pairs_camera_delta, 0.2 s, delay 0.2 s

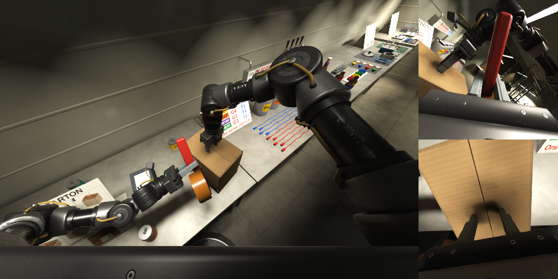R 13 36 694, 0 64 77, 67 -57 47, 49. L -58 88 526, 81 -57 11, 27 20 -94, 22. Base. Head 0 50. Camera 786, 0 -64 -77

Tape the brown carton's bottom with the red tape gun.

R: position x=+0 y=+2 z=+4 grip=-1 | L: position x=+117 y=+20 z=-29 rotation rx=+11.4 ry=-4.2 rz=-7.6 grip=-22 | head pan=-0.1 tilt=+0.0
